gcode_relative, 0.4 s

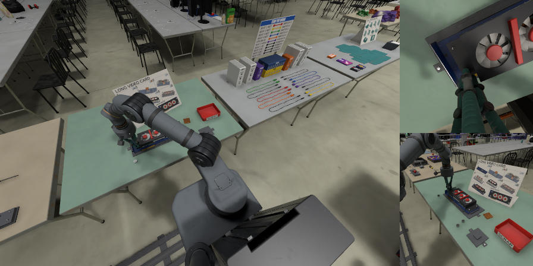R 598 290 55, 0 0 -100, 31 -95 0, 11. Base. Camera 4 134 800, 53 -27 -80, -46 -89 0

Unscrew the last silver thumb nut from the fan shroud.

G91 G1 X0.2 Y0.4 Z0.0 A0.1 B-0.2 C51.0 S10.7
